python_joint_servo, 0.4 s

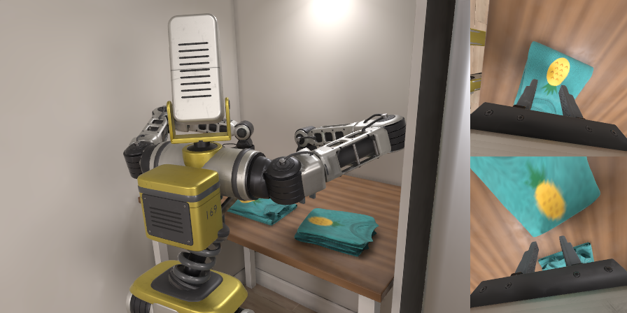R joints 109 42 -111 115 -81 77 -1, 393 -153 891, 1 0 -100, -94 35 -1, 43. L joints 102 29 -103 106 98 -81 -17, 406 80 892, 0 0 -100, 100 -4 0, 44. Torso joints 338. Base. Camera -711 -540 1424, 82 48 -31, 49 -87 -6
right.servo_j([1.897, 0.741, -1.929, 2.006, -1.413, 1.349, -0.009])
right.gripper.move(0.043)
left.servo_j([1.781, 0.509, -1.791, 1.851, 1.719, -1.408, -0.297])
left.gripper.move(0.044)
torso.move(0.338)
base.move(0.000, 0.000, 0.000)

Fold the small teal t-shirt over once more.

right.servo_j([1.908, 0.750, -1.929, 2.089, -1.414, 1.348, -0.230])
right.gripper.move(0.046)
left.servo_j([1.752, 0.484, -1.773, 1.737, 1.715, -1.430, -0.674])
torso.move(0.339)
